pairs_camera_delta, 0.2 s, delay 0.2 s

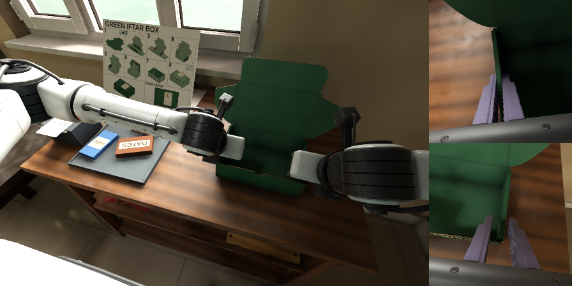R 224 70 466, 17 14 98, 96 22 -20, 28. L 26 20 566, 18 13 98, 95 22 -20, 8. Base. Head 17 47. Camera 479, 0 -68 -73

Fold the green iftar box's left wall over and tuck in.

R: position x=-76 y=-46 z=+22 rotation rx=-12.3 ry=-7.3 rz=+4.6 grip=-28 | L: position x=-3 y=+4 z=+6 rotation rx=-1.0 ry=-0.6 rz=-0.2 grip=-3 | base forward=+0 left=+0 turn_left=+0.0
